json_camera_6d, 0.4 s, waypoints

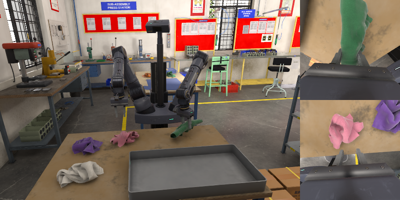R -196 101 1291, 3 95 31, -100 6 -8, 40. L 243 169 1282, 18 94 31, -60 -14 79, 46. Base. Camera 665, -3 -95 -32
{"right": {"position": [-0.196, 0.101, 1.291], "rotation": [0.091, 0.309, -0.947, -0.995, 0.056, -0.077], "gripper": 0.040}, "left": {"position": [0.243, 0.169, 1.282], "rotation": [-0.781, 0.321, -0.536, -0.599, -0.145, 0.787], "gripper": 0.046}, "base": [0.000, 0.000, 0.000]}

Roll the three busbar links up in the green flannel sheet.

{"right": {"position": [-0.196, 0.101, 1.291], "rotation": [0.090, 0.308, -0.947, -0.996, 0.055, -0.077], "gripper": 0.040}, "left": {"position": [0.294, 0.165, 1.278], "rotation": [-0.590, 0.425, -0.686, -0.754, 0.012, 0.656], "gripper": 0.037}, "base": [0.000, 0.000, 0.000]}
